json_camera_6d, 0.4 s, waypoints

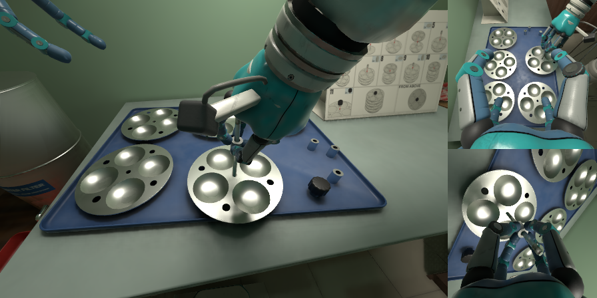R 21 -12 226, -28 42 86, 13 -87 47, 13, tips 0 -13 122, 13 0 123, 0 13 123, -14 0 122. L -179 -176 195, 78 41 47, 50 4 -87, 114, tips 0 64 123, 64 0 123, 0 -63 123, -63 0 123. Base. Head -6 42. Camera 258, 0 -74 -67
{"right": {"position": [0.021, -0.012, 0.226], "rotation": [-0.951, -0.244, -0.192, 0.129, -0.874, 0.468], "gripper": 0.013, "thumb": [0.000, -0.013, 0.122], "index": [0.013, 0.000, 0.123], "middle": [0.000, 0.013, 0.123], "ring": [-0.014, 0.000, 0.122]}, "left": {"position": [-0.179, -0.176, 0.195], "rotation": [0.372, -0.912, 0.171, 0.499, 0.041, -0.866], "gripper": 0.114, "thumb": [0.000, 0.064, 0.123], "index": [0.064, 0.000, 0.123], "middle": [0.000, -0.063, 0.123], "ring": [-0.063, 0.000, 0.123]}, "base": [0.000, 0.000, 0.000], "head": [-0.104, 0.734]}

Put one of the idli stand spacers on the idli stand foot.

{"right": {"position": [0.021, 0.015, 0.249], "rotation": [-0.926, -0.272, -0.262, 0.155, -0.907, 0.393], "gripper": 0.000, "thumb": [0.000, -0.008, 0.119], "index": [0.004, -0.001, 0.119], "middle": [-0.001, 0.005, 0.119], "ring": [-0.006, -0.001, 0.118]}, "left": {"position": [-0.179, -0.176, 0.195], "rotation": [0.366, -0.915, 0.167, 0.491, 0.037, -0.870], "gripper": 0.115, "thumb": [0.000, 0.064, 0.123], "index": [0.063, 0.000, 0.123], "middle": [0.000, -0.063, 0.123], "ring": [-0.063, 0.000, 0.124]}, "base": [0.000, 0.000, 0.001], "head": [-0.104, 0.734]}
